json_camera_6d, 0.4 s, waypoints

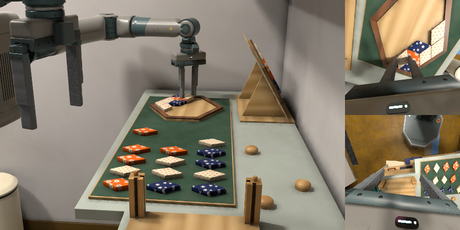R -215 -10 762, 0 95 32, 37 -30 88, 128. L 61 -84 1655, 0 95 32, -92 12 -37, 40. Base. Camera 500, 0 -95 -32
{"right": {"position": [-0.215, -0.010, 0.762], "rotation": [-0.931, -0.120, 0.345, 0.365, -0.301, 0.881], "gripper": 0.128}, "left": {"position": [0.061, -0.084, 1.655], "rotation": [0.395, 0.296, -0.870, -0.919, 0.125, -0.374], "gripper": 0.040}, "base": [0.000, 0.000, 0.000]}

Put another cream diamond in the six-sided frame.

{"right": {"position": [-0.215, -0.010, 0.762], "rotation": [-0.931, -0.121, 0.345, 0.365, -0.301, 0.881], "gripper": 0.128}, "left": {"position": [0.062, -0.082, 1.656], "rotation": [0.395, 0.298, -0.869, -0.919, 0.131, -0.372], "gripper": 0.052}, "base": [0.000, 0.000, 0.000]}
